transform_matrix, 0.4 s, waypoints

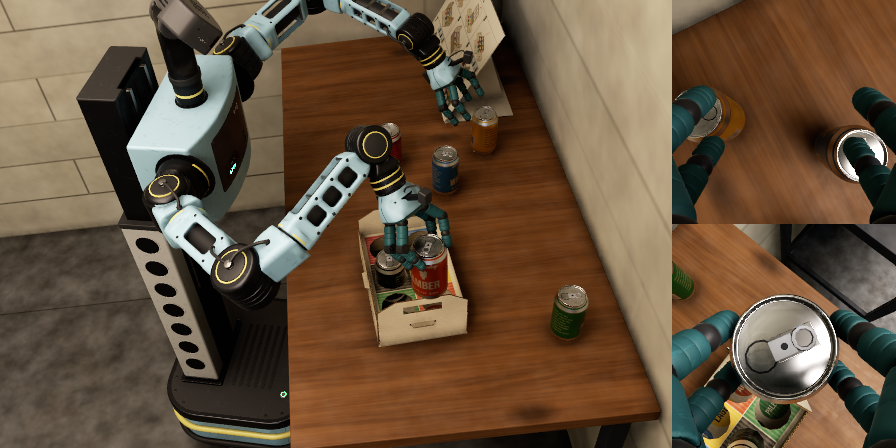R 565 -290 338, 48 -34 -81, -59 -81 0, 52, tips 19 -33 130, 19 35 131, -19 34 131, -19 -34 131. L 606 294 210, 57 -15 -81, -26 -97 0, 81, tips 18 49 131, 19 -49 131, -19 -49 131, -19 49 131. Base. Camera 654 -1175 1353, -19 67 -72, 98 17 -9
right matrix: 0.656 -0.586 0.476 0.565 -0.474 -0.810 -0.344 -0.290 0.587 0.001 -0.809 0.338; gripper: 0.052; thumb: 0.019 -0.033 0.130; index: 0.019 0.035 0.131; middle: -0.019 0.034 0.131; ring: -0.019 -0.034 0.131
left matrix: 0.783 -0.258 0.566 0.606 -0.209 -0.966 -0.152 0.294 0.586 0.001 -0.811 0.210; gripper: 0.081; thumb: 0.018 0.049 0.131; index: 0.019 -0.049 0.131; middle: -0.019 -0.049 0.131; ring: -0.019 0.049 0.131
base: 0.000 0.000 0.000

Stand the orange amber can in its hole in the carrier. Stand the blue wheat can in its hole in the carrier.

right matrix: 0.656 -0.586 0.476 0.565 -0.474 -0.810 -0.345 -0.289 0.588 0.001 -0.809 0.339; gripper: 0.037; thumb: 0.019 -0.002 0.120; index: 0.022 -0.012 0.109; middle: -0.016 -0.013 0.108; ring: -0.016 0.012 0.110
left matrix: 0.783 -0.259 0.566 0.606 -0.209 -0.966 -0.152 0.294 0.586 0.000 -0.810 0.210; gripper: 0.082
base: 0.013 0.094 -0.027
